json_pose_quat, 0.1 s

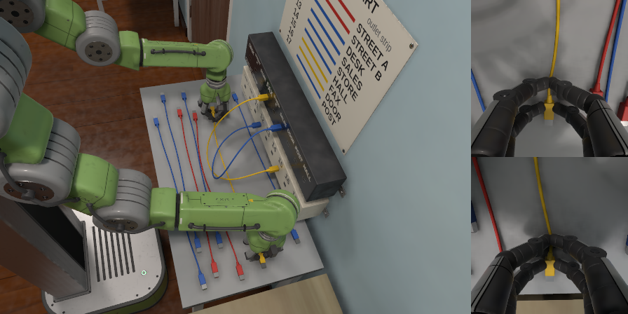R 485 -293 15, 0 1 -100, 100 -2 0, 0, tips 18 -3 147, 18 6 146, -18 12 146, -18 -11 145. L 486 181 14, 0 0 -100, -99 11 0, 0, tips 19 4 146, 18 -5 146, -18 -12 145, -18 11 145. Base. Camera 254 -530 925, 23 49 -84, 95 -29 10
{"right": {"position": [0.485, -0.293, 0.015], "rotation": [0.003, -0.715, -0.699, -0.003], "gripper": 0.000, "thumb": [0.018, -0.003, 0.147], "index": [0.018, 0.006, 0.146], "middle": [-0.018, 0.012, 0.146], "ring": [-0.018, -0.011, 0.145]}, "left": {"position": [0.486, 0.181, 0.014], "rotation": [0.001, 0.668, -0.744, 0.002], "gripper": 0.000, "thumb": [0.019, 0.004, 0.146], "index": [0.018, -0.005, 0.146], "middle": [-0.018, -0.012, 0.145], "ring": [-0.018, 0.011, 0.145]}, "base": [0.000, 0.000, 0.000]}

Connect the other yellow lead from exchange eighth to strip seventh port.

{"right": {"position": [0.485, -0.292, 0.022], "rotation": [0.003, -0.715, -0.700, -0.001], "thumb": [0.018, 0.030, 0.123], "index": [0.018, -0.038, 0.111], "middle": [-0.018, -0.031, 0.115], "ring": [-0.018, 0.030, 0.116]}, "left": {"position": [0.486, 0.181, 0.021], "rotation": [0.001, 0.669, -0.743, 0.001], "thumb": [0.019, -0.028, 0.123], "index": [0.018, 0.038, 0.111], "middle": [-0.018, 0.030, 0.115], "ring": [-0.018, -0.030, 0.116]}}
